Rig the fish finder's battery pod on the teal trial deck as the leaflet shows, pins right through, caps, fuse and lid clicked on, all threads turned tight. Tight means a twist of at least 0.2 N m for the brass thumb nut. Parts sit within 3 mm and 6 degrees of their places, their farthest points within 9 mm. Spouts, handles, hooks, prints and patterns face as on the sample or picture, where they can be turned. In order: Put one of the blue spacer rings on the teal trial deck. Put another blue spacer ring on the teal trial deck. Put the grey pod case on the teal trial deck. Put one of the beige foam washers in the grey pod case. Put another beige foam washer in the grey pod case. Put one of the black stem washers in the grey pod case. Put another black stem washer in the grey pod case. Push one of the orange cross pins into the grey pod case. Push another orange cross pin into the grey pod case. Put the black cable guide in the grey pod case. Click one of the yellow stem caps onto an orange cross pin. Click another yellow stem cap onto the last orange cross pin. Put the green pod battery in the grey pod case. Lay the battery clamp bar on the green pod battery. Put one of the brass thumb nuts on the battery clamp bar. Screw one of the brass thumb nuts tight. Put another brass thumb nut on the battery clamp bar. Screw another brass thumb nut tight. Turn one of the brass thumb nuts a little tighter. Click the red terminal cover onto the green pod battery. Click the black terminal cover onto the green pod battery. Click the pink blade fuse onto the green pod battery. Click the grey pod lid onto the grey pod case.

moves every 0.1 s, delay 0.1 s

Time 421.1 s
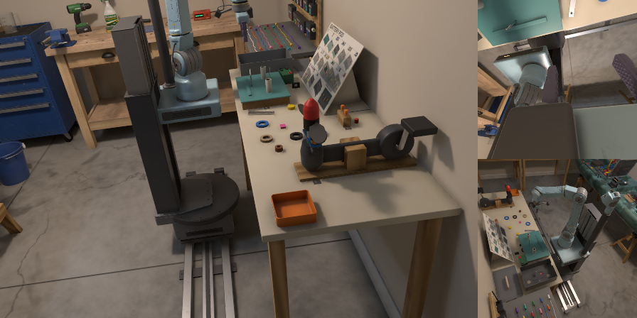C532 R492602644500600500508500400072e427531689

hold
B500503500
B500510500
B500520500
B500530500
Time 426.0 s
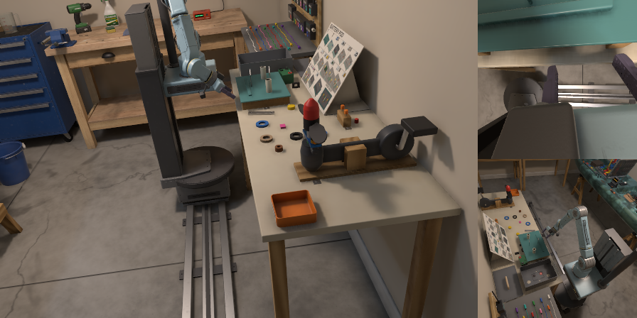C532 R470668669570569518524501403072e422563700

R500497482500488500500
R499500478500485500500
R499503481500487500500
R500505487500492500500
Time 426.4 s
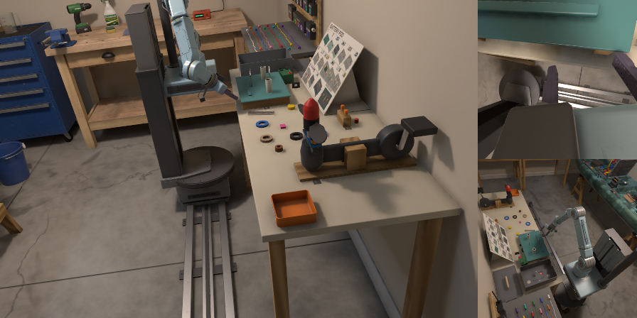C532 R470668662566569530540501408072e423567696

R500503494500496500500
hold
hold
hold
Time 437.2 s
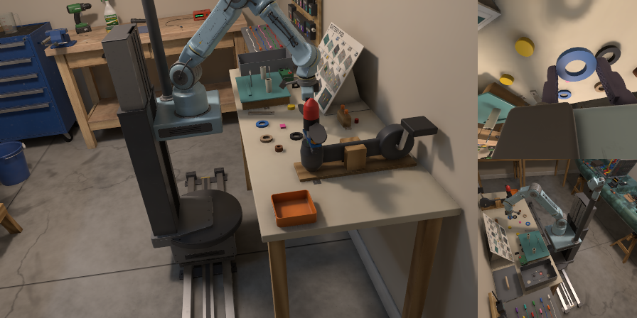C532 R546663596500600499482499402049e494557629

R481487545500533501500
R482487546500533501500
R482487545500532501500
R481487545501533501500
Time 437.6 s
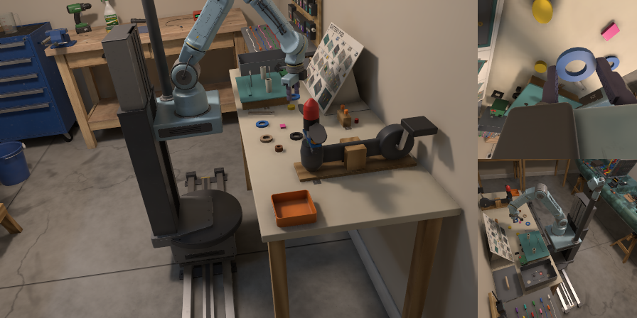C532 R538656616500600500437500422049e486549645

R481488545501532500500
R482488544500532500500
R482488544500532501500
R481490545500532501500
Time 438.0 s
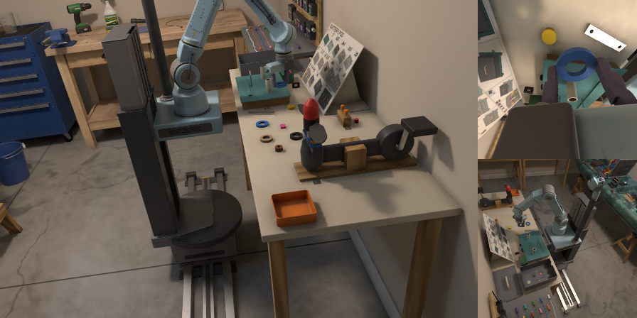C532 R530651636501600500407501462049e475543659

R481492544500530500500
R484500539500522500500e481498522
R488508530501513501500
R493513518501506501500
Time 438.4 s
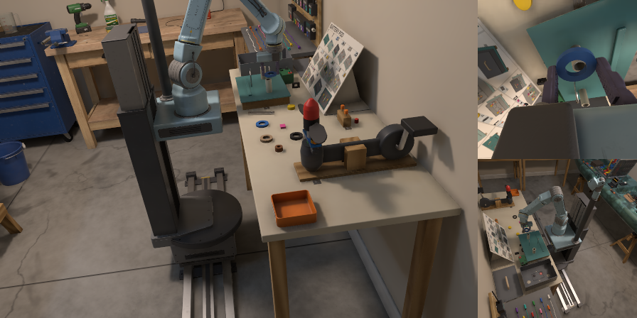C532 R522648656500600499400500506049e464541671

R496514507500502500500
R500510502
hold
hold
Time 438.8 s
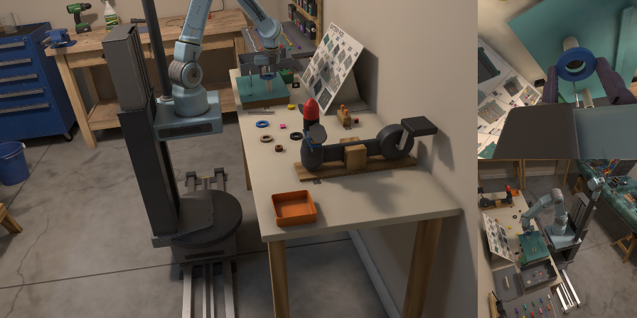C532 R521653660500600500400500510049e466542673

hold
R499504501
R499510501
R499515501
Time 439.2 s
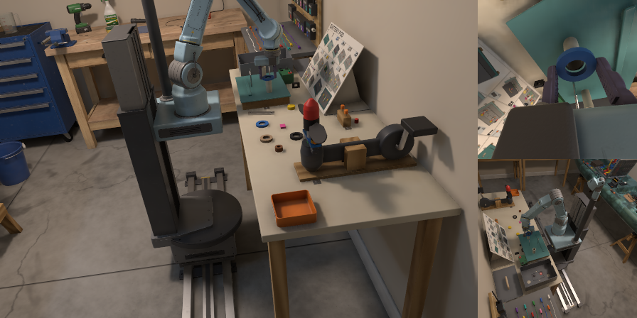C532 R520654660500600500400500509049e467542673

R500519500
R500524500
R500527500
R500523500
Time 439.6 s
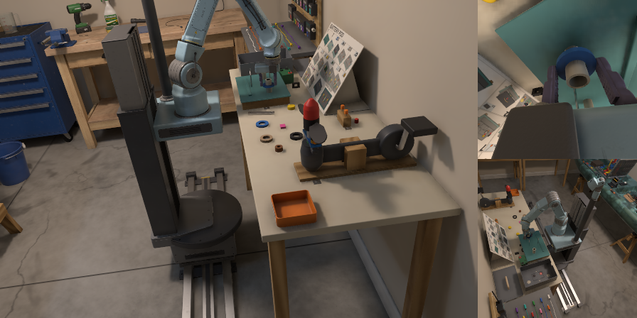C532 R520664660500600500400500509049e473546675

R500514500
R500506500
R500502500
hold
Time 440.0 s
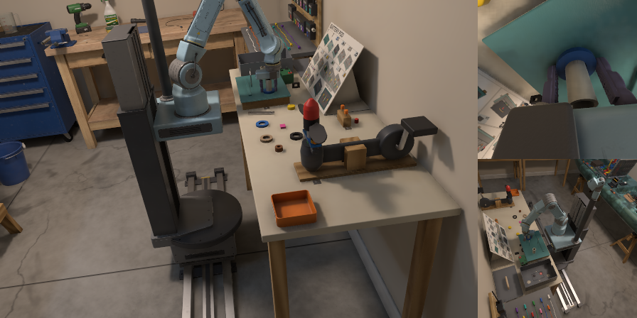C532 R520669660500600499400500509049e479549676

hold
R500500500500500500510
R500500500500500500509
hold
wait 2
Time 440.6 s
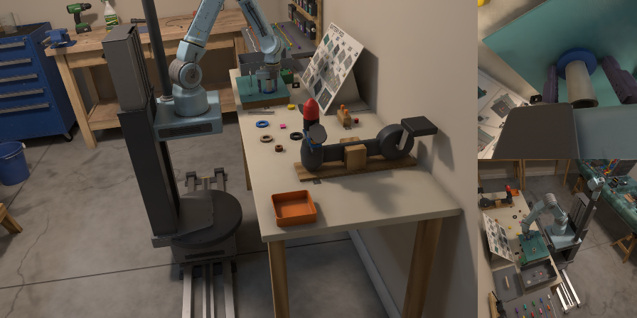C532 R520669660500600499400500509058e479549676

hold
R501500500
R502499500
R502492499
R500484498500499500500
R498480490501497500500
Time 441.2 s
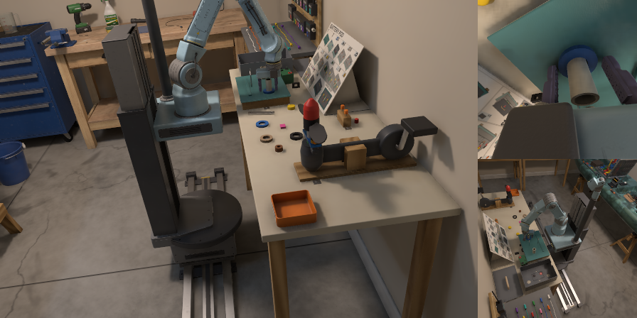C532 R521667660500600499400500509058e478549676

R496482480502495500503
R493488466503490500500
R491495459504484500500
R490501455504482500500
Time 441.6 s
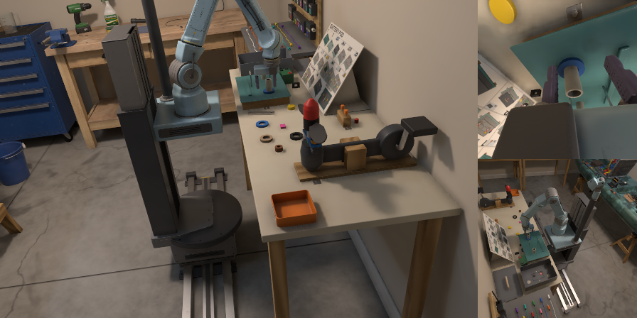C532 R518660649500600503400500497061e473544667

R489504454504482501500
R490505454504482501500
R490507453504481501500
R489508454504481502500
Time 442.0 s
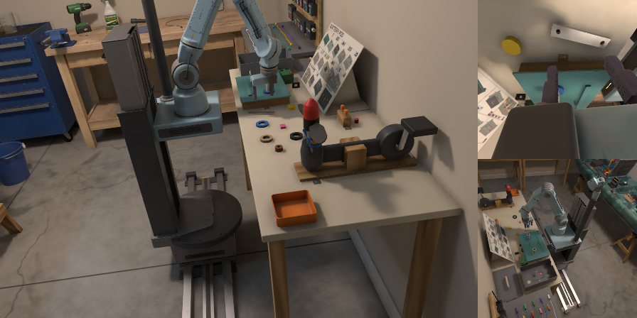C532 R513662629497599510405500469061e476543651

R489510455504482502500
R491514459504485502500
R493517466502488501500
R495518479501493501500
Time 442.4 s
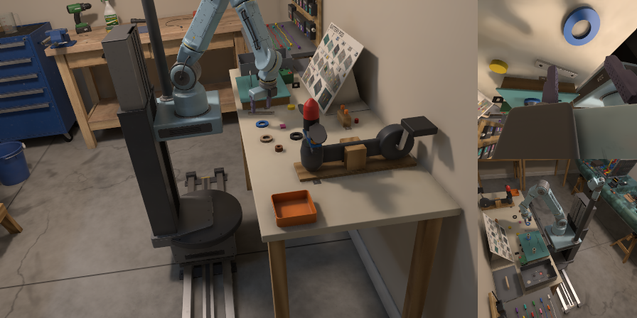C532 R509667610491599514416500446061e482547636

R498515492
R499510498
hold
R500500501
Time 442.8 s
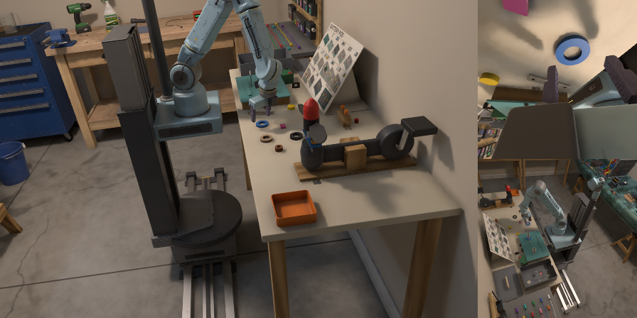C532 R507673606490598515418500443061e486551629

hold
hold
hold
R501508501
R501516501499500500500
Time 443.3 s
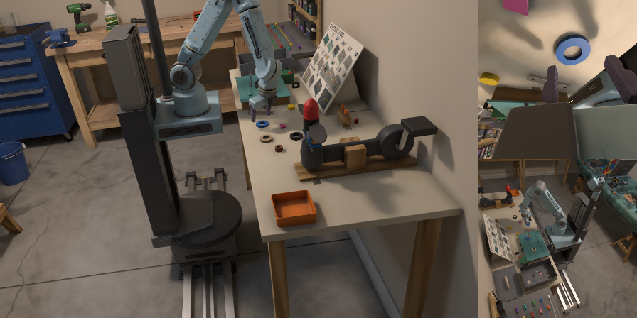C532 R508673606490598514418500443061e486551630

R501518501
R500514501
R500508500
hold
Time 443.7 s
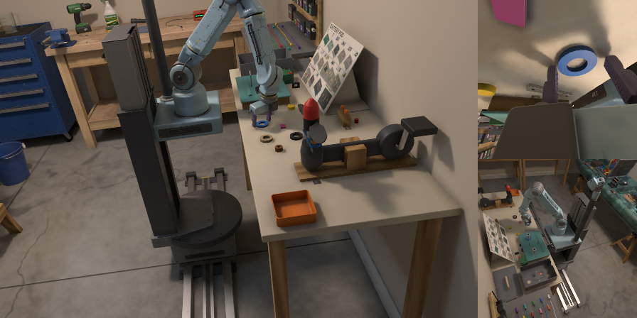C532 R508680607490599514418499443061e491555627

hold
R500500500500499500460
R500500500500499500460
R500500500500500500460
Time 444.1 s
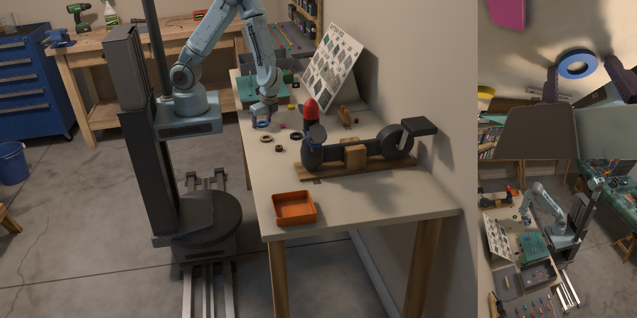C532 R508680607490599514418499443060e491556627

R500500500500501500460
R500500500500500500490
R500500500500500500490
R500499500500500500490
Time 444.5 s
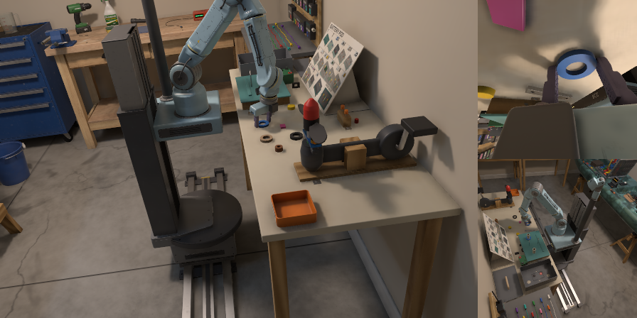C532 R508680607490599514418499443050e491556627

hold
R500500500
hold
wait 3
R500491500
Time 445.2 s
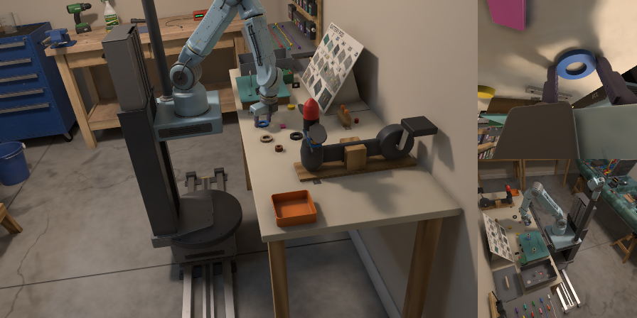C532 R508680607490599514418499443050e491556627

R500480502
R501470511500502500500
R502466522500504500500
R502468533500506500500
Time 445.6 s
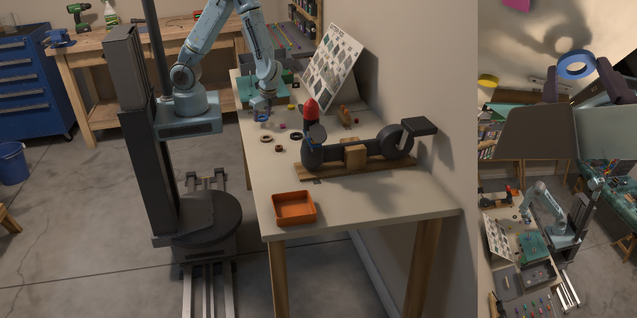C532 R508670610490599514417499445051e483548635

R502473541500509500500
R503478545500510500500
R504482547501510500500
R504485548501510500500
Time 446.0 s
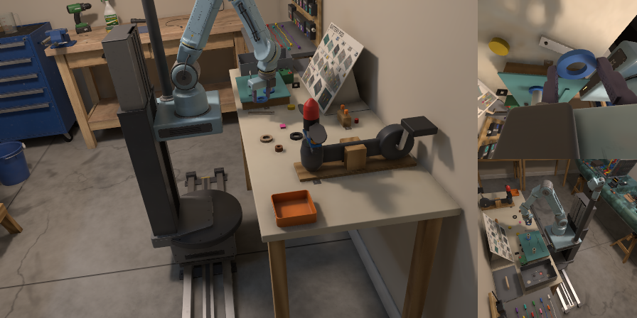C532 R510660626492599514411499455050e475542645

R504486548500510500500
R503485549500511500500
R503485549501511500500
R504486549501510500500
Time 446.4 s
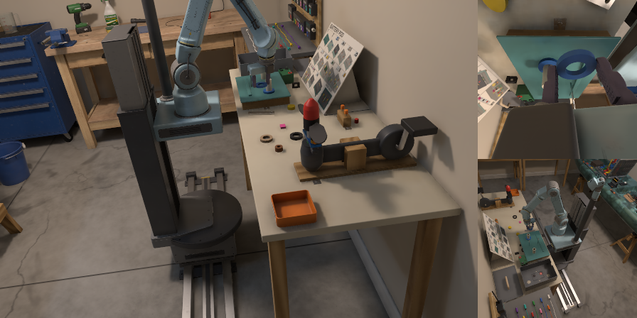C532 R512653647495599515405500470050e466539654

R504486549500510500500
R504486548500511500500
R503486548501511500500
R504487549501510500500
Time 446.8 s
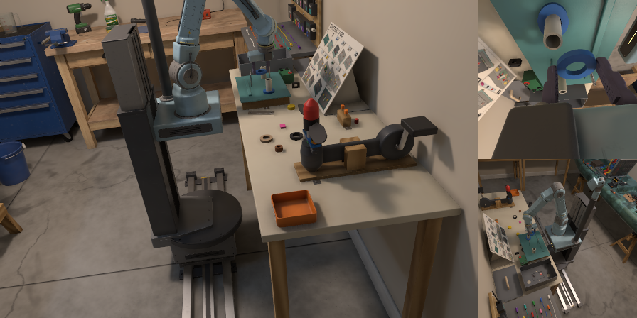C532 R514647669497599516401500486050e459537661

R504489550500510500500
R504494549500510500500
R503501547500510500500
R503513539500507500500
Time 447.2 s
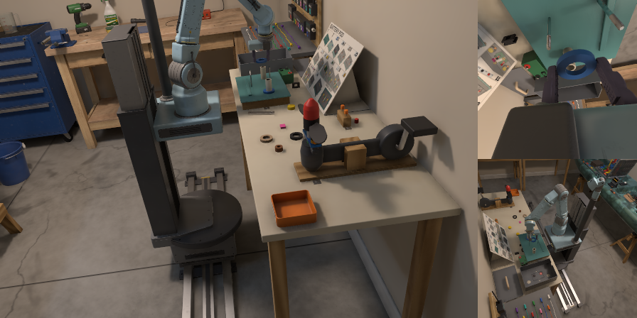C532 R516642691500599516400500501050e456537668

R502522528501504499500
R501523515
R500519505500501500500
R501511499
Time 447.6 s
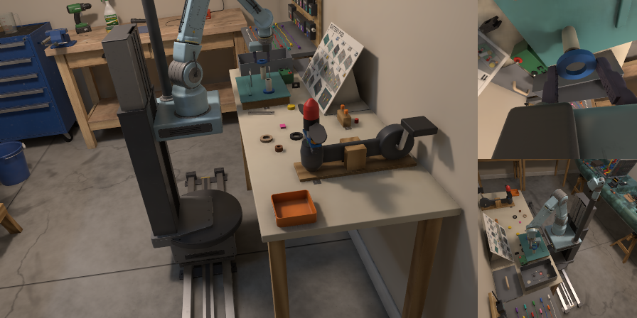C532 R517651704502599517400501509050e462542678

R500504499
hold
hold
R500505500
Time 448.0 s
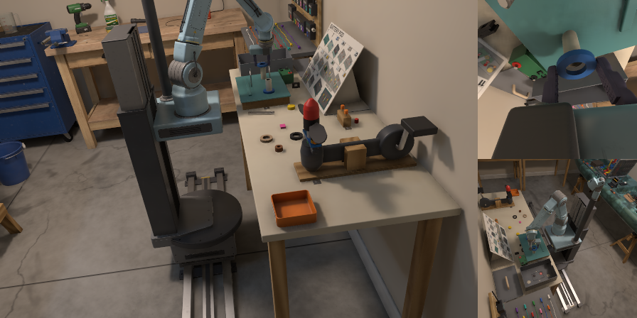C532 R517653704502599516400500509050e463543679

R500510500
R500515501
R500519500
R500525500
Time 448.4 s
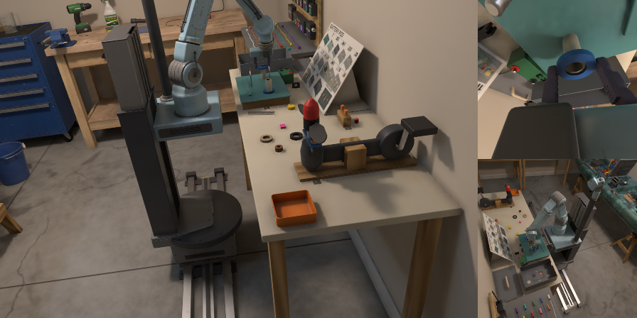C532 R517657704502599516400500509050e465544680

R500527500
R500522499e515510508
R500515499e510507505
R499507500e505504502
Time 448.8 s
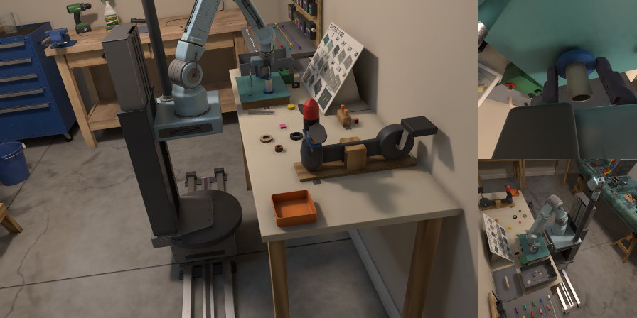C532 R517668704502599516400500509050e472549684

Re501501501
hold
hold
R500500500500499500510
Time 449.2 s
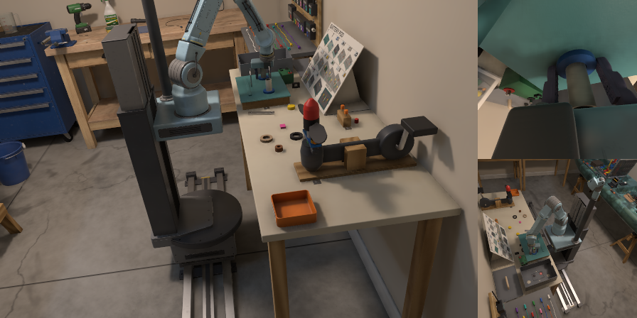C532 R517669704502599516400500509050e474550684

R500500500500499500509
hold
hold
R499500500
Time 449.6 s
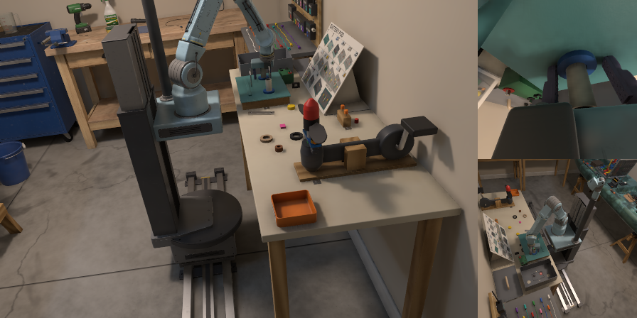C532 R517669704502599516400500509059e474550684

hold
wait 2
R501500500
R502499500
R502490500
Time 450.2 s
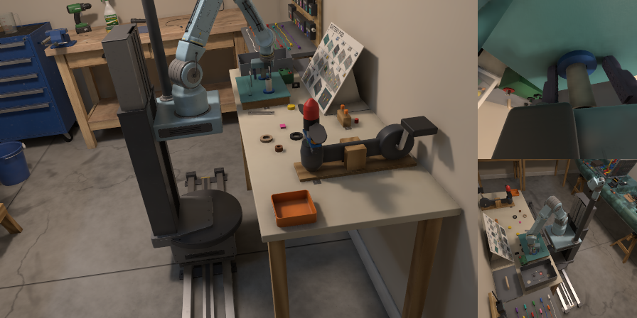C532 R517669704502599516400500508059e474550684

R501478500
R503465502499499500500
R508458505498496500503
R519466511496494500500
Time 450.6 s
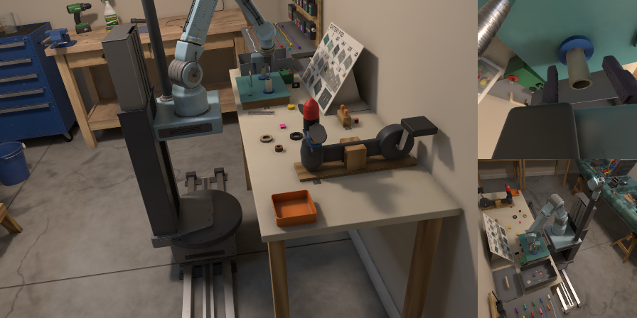C532 R518660704502599516400500508059e468546682

R532478517494492500500
R541496522493490500500
R545508524493490500500
R542518523493491499500
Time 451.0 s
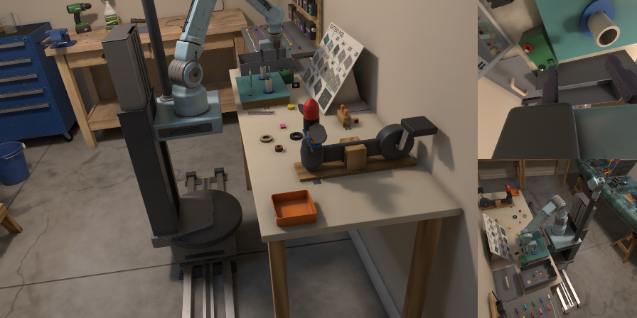C532 R531650710500600508400500496062e469549687

R535524519494492499500
R521525512497494499500
R509522504
R502511501500500499500
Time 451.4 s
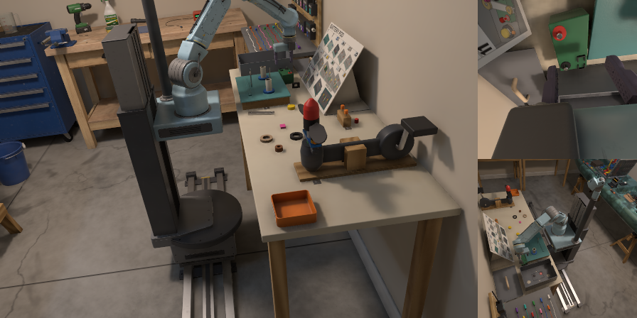C532 R546659718500600499401500484062e481562698

R500504501
hold
hold
R500508499
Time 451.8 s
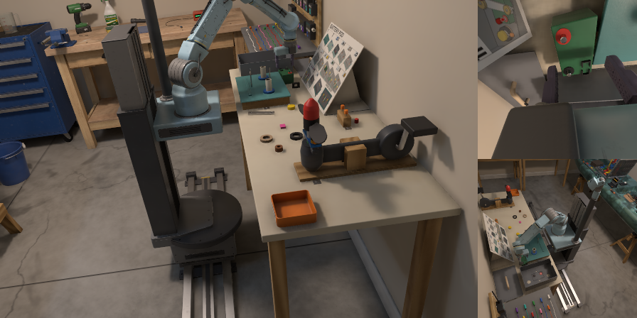C532 R546662719501600499401500484062e482564699

R500516499
R500518500
R500513500
R500508500
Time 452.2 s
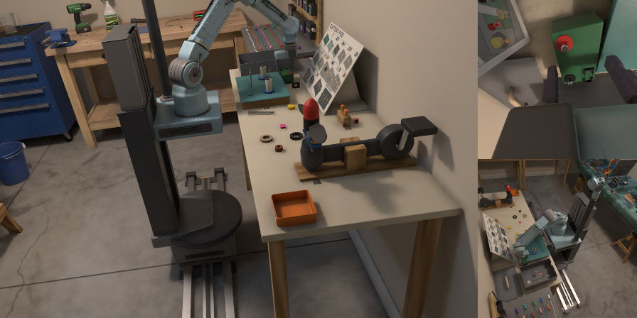C532 R546668718501600499401500484062e484566700

hold
hold
R500500500500500500460
R500500499500500500460
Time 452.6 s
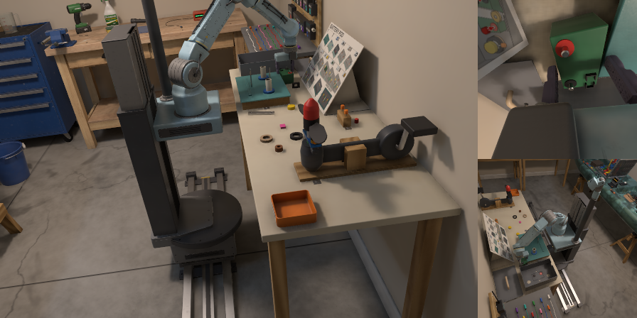C532 R546670718500600499401500484062e485567700

R500499499500500500460
R500499500500500500460
R500499500500500500490
R500499500500500500490
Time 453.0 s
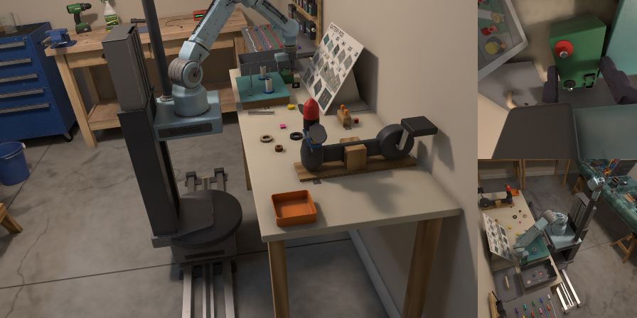C532 R546670718500600499401500484054e485567700

R500499500500500500490
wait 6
R500499501
hold
hold
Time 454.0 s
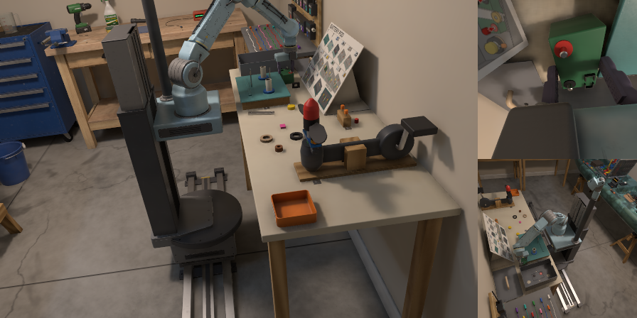C532 R546670718501600499401500484054e485567701

hold
R504498500
R508498500
R509499500
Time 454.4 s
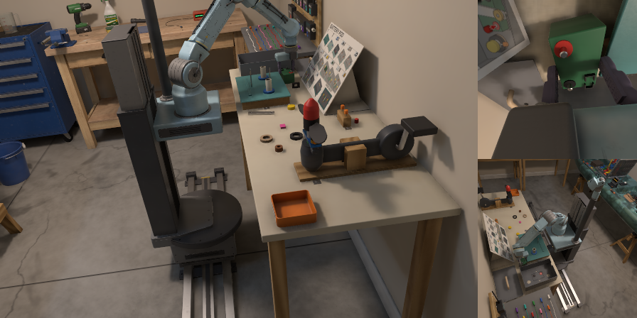C532 R547670719501600499401500484054e485568701

R508499501
R505499501
hold
hold
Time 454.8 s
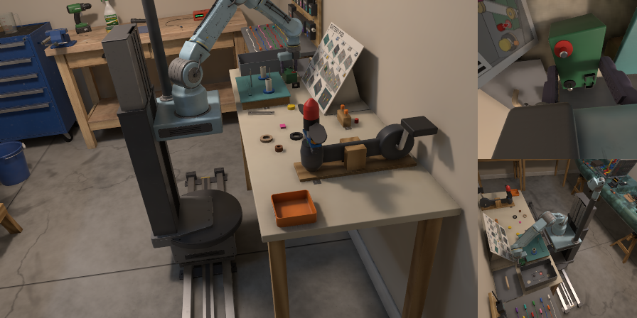C532 R550670719501600499401500484054e487569701

hold
R499499500500500500510
R499499500500500500508
hold
hold
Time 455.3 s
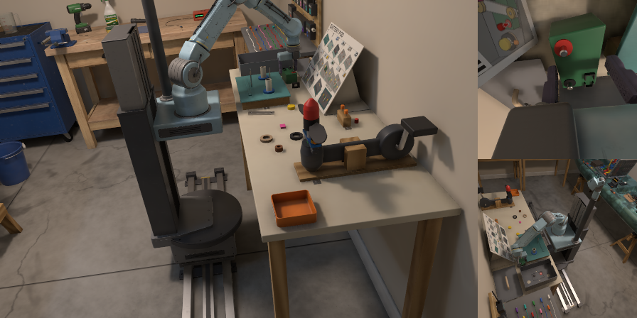C532 R550669719501600499401501484062e487569701

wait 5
R501501500
hold
R500500500
hold
hold
R501500500
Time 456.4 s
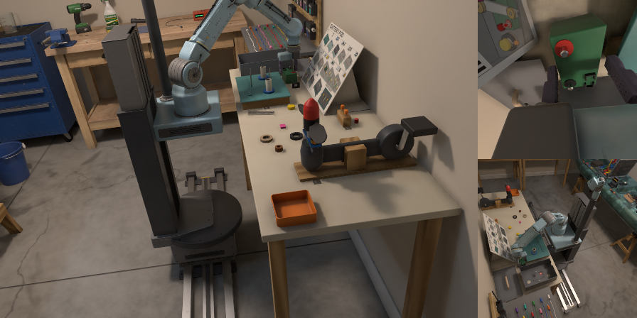C532 R550670719501600499401501484062e487569701

R502498500
R501490500
R499481502500499500500
R492473511500493500500
